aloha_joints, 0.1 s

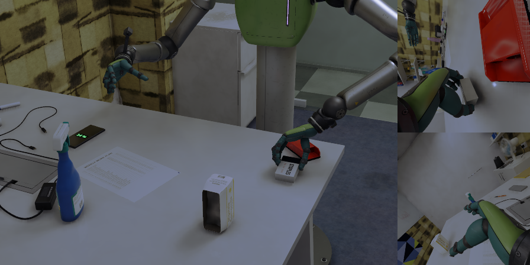R joints -7 37 15 108 87 -29 31, 549 -344 277, 53 83 -19, 85 -51 15, 96, tips 15 -12 123, 21 106 124, 4 106 125, -13 107 122, -28 104 102. L joints 54 57 -93 102 67 -12 -60, 504 170 34, 62 -5 -78, 8 100 0, 56, tips 16 -10 124, 21 -81 125, 4 -82 125, -12 -76 122, -28 -78 109. Camera 2075 488 984, -82 -33 -46, -35 94 -4
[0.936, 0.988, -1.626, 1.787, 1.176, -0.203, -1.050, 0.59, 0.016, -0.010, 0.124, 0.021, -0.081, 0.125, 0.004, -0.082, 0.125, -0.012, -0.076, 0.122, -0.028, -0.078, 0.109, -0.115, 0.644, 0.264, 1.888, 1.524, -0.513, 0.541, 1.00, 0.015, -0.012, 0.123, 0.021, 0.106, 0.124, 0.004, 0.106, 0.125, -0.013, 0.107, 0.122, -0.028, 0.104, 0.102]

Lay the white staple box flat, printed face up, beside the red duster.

[0.893, 0.989, -1.609, 1.783, 1.127, -0.176, -1.034, 0.43, 0.016, -0.013, 0.124, 0.021, -0.079, 0.125, 0.004, -0.081, 0.125, -0.012, -0.076, 0.122, -0.028, -0.078, 0.109, -0.115, 0.644, 0.264, 1.888, 1.524, -0.513, 0.541, 1.00, 0.015, -0.012, 0.123, 0.021, 0.106, 0.124, 0.004, 0.106, 0.125, -0.013, 0.107, 0.122, -0.028, 0.104, 0.102]
